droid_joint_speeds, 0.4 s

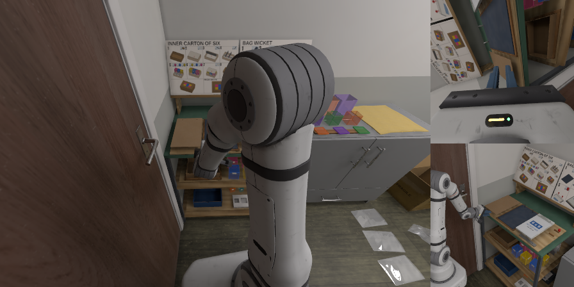R joints -21 12 142 38 -41 82, 551 89 120, 88 -10 -46, -43 21 -88, 14. Torso joints 389. Base. Camera 6 137 628, 74 -12 -66, -16 -99 0

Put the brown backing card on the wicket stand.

[-0.19, 0.66, -0.15, -0.39, -0.99, 0.21, 0.88, 0.000, 0.000, 0.000, 0.000]
